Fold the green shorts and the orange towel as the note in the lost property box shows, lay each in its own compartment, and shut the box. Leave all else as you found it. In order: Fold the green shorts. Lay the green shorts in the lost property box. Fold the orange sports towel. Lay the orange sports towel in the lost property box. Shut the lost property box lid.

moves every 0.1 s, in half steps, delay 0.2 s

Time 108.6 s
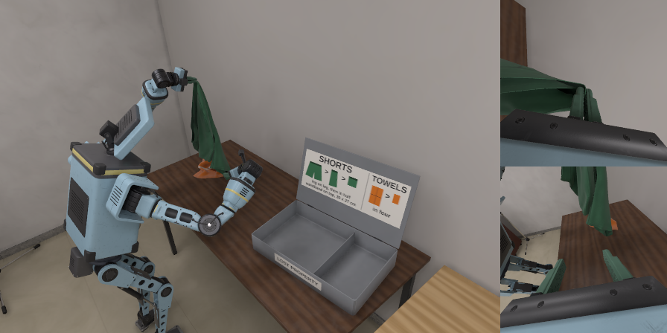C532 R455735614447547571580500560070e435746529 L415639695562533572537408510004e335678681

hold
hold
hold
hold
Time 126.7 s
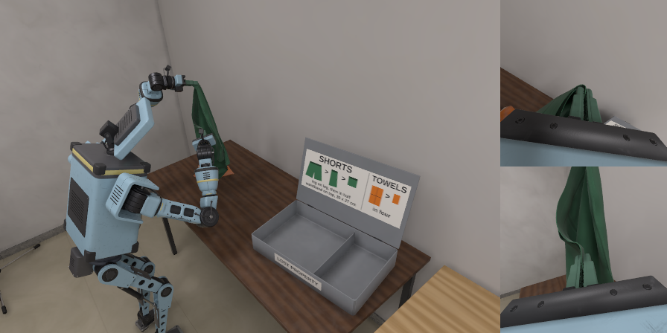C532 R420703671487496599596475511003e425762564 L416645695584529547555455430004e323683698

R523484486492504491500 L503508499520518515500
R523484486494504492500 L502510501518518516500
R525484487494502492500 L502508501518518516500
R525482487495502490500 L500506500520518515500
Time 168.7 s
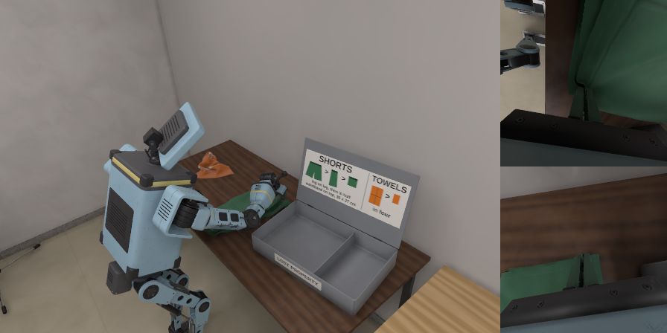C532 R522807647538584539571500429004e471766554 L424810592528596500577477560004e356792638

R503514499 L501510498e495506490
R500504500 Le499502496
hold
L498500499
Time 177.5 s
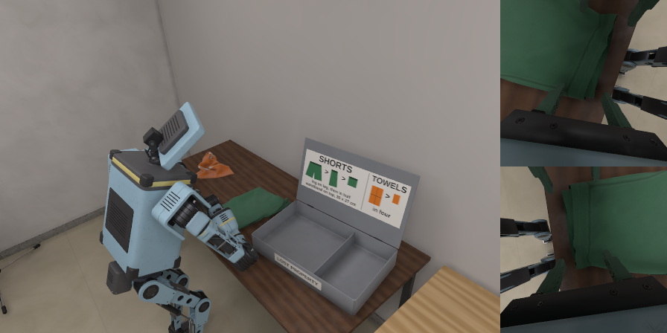C532 R424803591489594532574486566069e468781513 L404803617531594486426514434081e348738690

R501544504 L503544503
R499540504 L503538503e504514495
R501528503 L502526501
R500514500 L502514501
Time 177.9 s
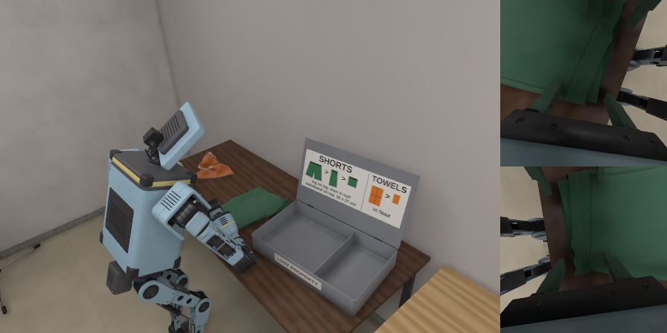C532 R424812592489594532574486566069e466783510 L405812617531594486426514434080e348742688

R500504500
hold
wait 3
L502498501
hold
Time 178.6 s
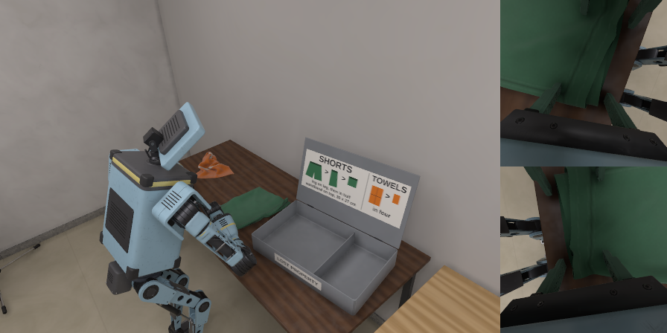C532 R424814592489594532574486566069e466783509 L405814617531594486426514434080e348743688

hold
hold
R500504500 L500504500
R500506500 L500508500
R500506500
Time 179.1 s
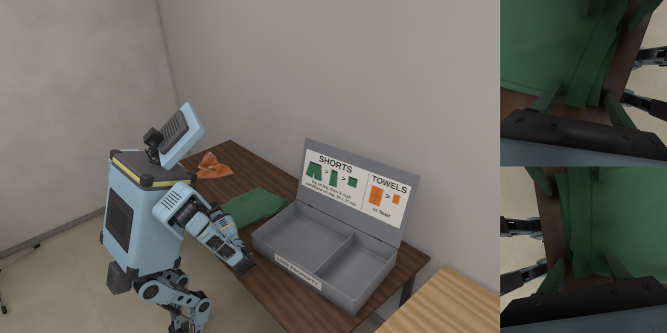C532 R424814592489594532574486566069e466783509 L405814617531594486426514434080e348743688

hold
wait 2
R500502500
R500506500
hold
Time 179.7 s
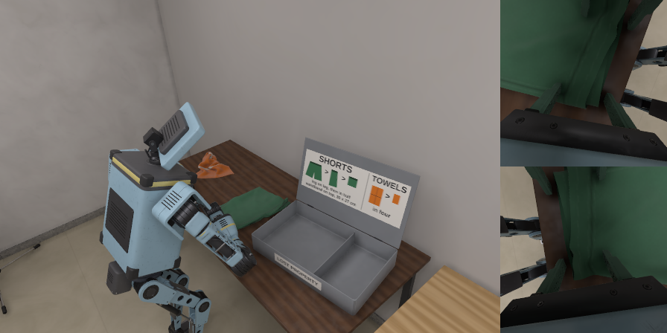C532 R424815592489594532574486566069e466783508 L405814617530594485426513434080e348743688

hold
R500504500500500500460 L500504500500500500460
R500504500500500500460 L500504500500500500460
R501504503501500498460 L500504500503500499460
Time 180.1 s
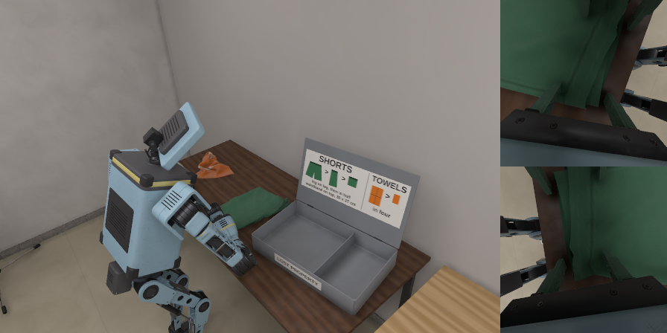C532 R424815592489594532574487566066e466783508 L405814617530594485426513434078e348743688

R501502503501500498460 L502502501503500499490
R500500500500500500490 L500500500500500500490
R499500497500500500490 L499502497500500500490
R498502499500500500490 L498502499500500500490
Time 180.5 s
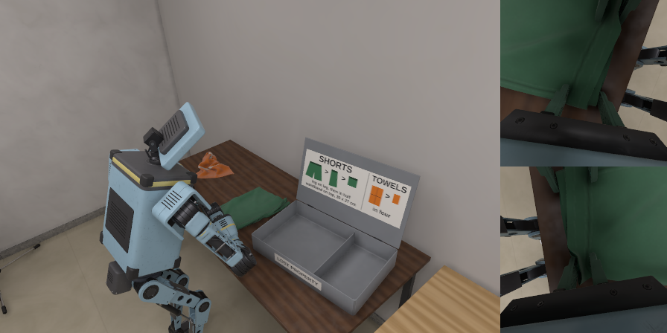C532 R424816592489594532574486566025e466783508 L405814617530594486426514434048e348743688

R500502500500500500490 L500500500500500500490
R500502500500500500492 L500500500500500500490
R501502498499500502494 L500500500500500500490
R499504497497500501495 L500500500500500500490
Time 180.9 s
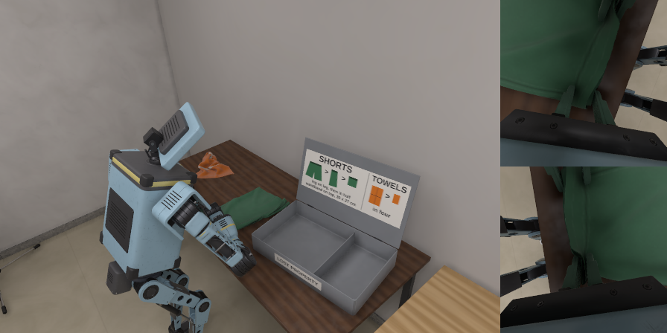C532 R424815593490594532574485566009e466783508 L405815617531594486426514434031e348743688

R499506497498500499500 L500500500500500500490
L500502500500500500490
L499502502500500500492
L499502502499500502492
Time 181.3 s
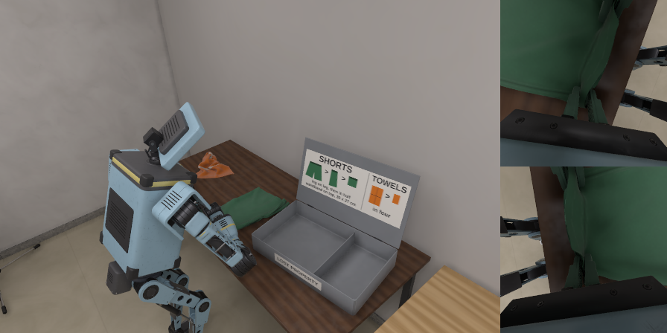C532 R424815593490594533574485566007e466783508 L405814617531594486426514434015e348743688

L499504502499498502495
hold
hold
hold
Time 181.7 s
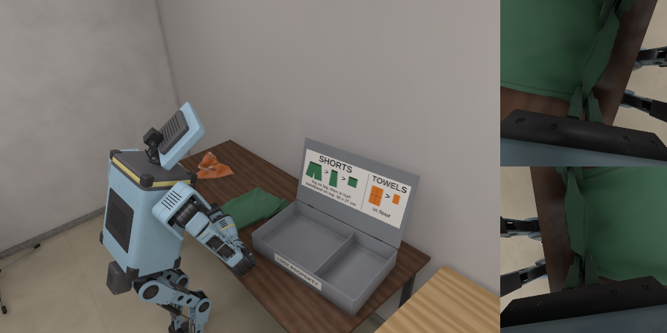C532 R424815593490594533574485566007e466783508 L406814617531594485426514434007e348743688

hold
hold
L495506503
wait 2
L497506501501500503500
R500496500 L497496503
R502480501 L499482504
R507462504 L504462506
